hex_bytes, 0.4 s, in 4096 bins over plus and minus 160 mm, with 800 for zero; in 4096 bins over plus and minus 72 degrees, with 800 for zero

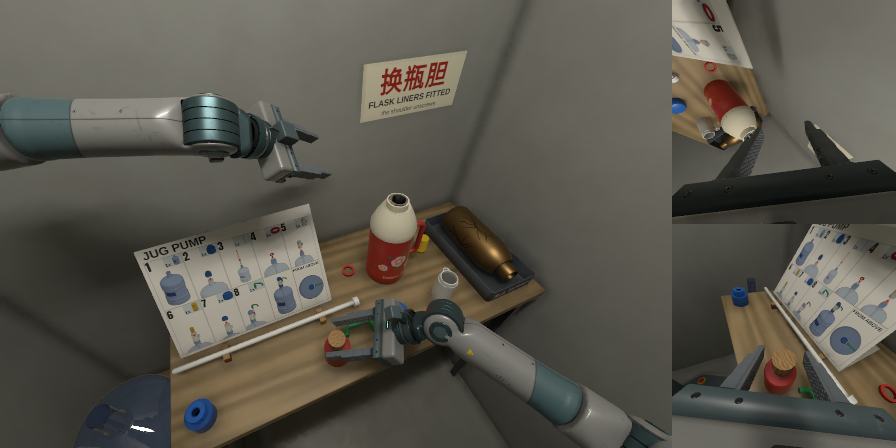R -1 674 284, -81 58 12, 14 0 99, 71. L -40 333 539, 51 57 64, -33 -56 76, 76. Base. Camera 766, 0 71 70, 100 0 0

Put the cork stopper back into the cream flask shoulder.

8017FE7FD800800800FFB800800800800800800685800800800
